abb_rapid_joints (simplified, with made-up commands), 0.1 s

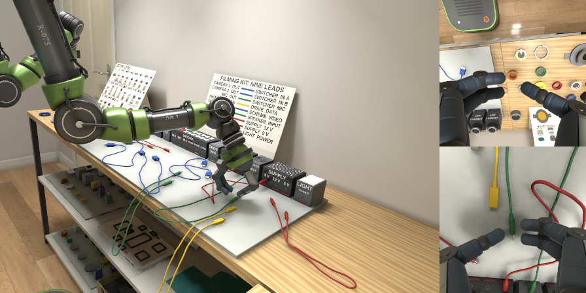R joints 21 8 89 -33 -75 -122, 505 -446 33, 0 0 -100, -23 97 0, 20, tips 0 -19 129, 12 18 131, -12 18 130. L joints 16 -3 138 -38 -109 -137, 371 369 230, 0 0 -100, 18 98 0, 20, tips 0 19 130, 12 -18 131, -12 -18 131. Torso joints 727. Base. Camera -92 -966 447, 67 66 -33, 72 -69 7
T_ROB_R: MoveAbsJ [21.0,8.4,88.6,-33.4,-74.5,-121.8], v10, fine, tool0;
T_ROB_R: g_MoveTo 20.1;
T_ROB_R: Set_thumb [0.0,-19.3,129.5];
T_ROB_R: Set_index [11.5,18.3,130.6];
T_ROB_R: Set_middle [-11.5,17.6,130.4];
T_ROB_L: MoveAbsJ [16.0,-3.3,137.5,-37.7,-109.4,-137.1], v10, fine, tool0;
T_ROB_L: g_MoveTo 20.4;
T_ROB_L: Set_thumb [0.0,19.5,129.6];
T_ROB_L: Set_index [11.5,-18.1,130.6];
T_ROB_L: Set_middle [-11.5,-18.1,130.6];
Set_torso [726.9];
Set_base [0.0,0.0,0.0];

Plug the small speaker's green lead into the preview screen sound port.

T_ROB_R: MoveAbsJ [21.3,8.0,86.0,-33.5,-71.3,-121.1], v150, fine, tool0;
T_ROB_R: g_MoveTo 20.3;
T_ROB_R: Set_thumb [0.0,-18.6,129.7];
T_ROB_R: Set_index [11.5,18.4,130.5];
T_ROB_R: Set_middle [-11.5,17.8,130.4];
T_ROB_L: g_MoveTo 20.7;
T_ROB_L: Set_thumb [0.0,19.6,129.1];
T_ROB_L: Set_index [11.5,-18.2,130.1];
T_ROB_L: Set_middle [-11.5,-18.2,130.1];
Set_base [0.0,0.1,0.0];
